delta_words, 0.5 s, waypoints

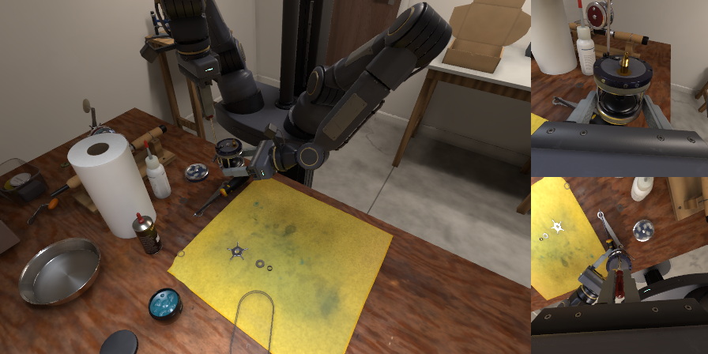R -134 348 595, 6 100 -2, -57 5 82, 11. L -89 521 606, -91 34 25, 27 0 96, 69. Base. Camera 594, 0 69 73, 100 0 0

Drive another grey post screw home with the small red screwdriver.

R right 3 up 1 near 1 tipnear 4 ccw 56 tipleft 1 close 11 L up 1 tipaway 0 close 10 B500500500
